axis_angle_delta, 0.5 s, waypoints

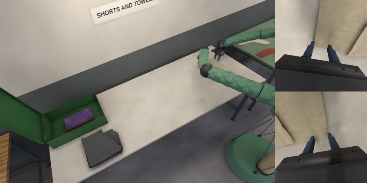R 948 -125 34, 0 1 -100, 100 -5 0, 44. L 958 103 34, 0 1 -100, -100 5 0, 44. Base. Camera -95 1289 1317, 63 -22 -75, -44 -89 -11

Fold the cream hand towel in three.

right position: 0.0 0.1 -2.0; gripper: 3.4
left position: 0.0 0.0 -2.0; rotation: 0.09 0.00 1.00 0.5; gripper: 3.4
base: 0.0 0.0 0.0
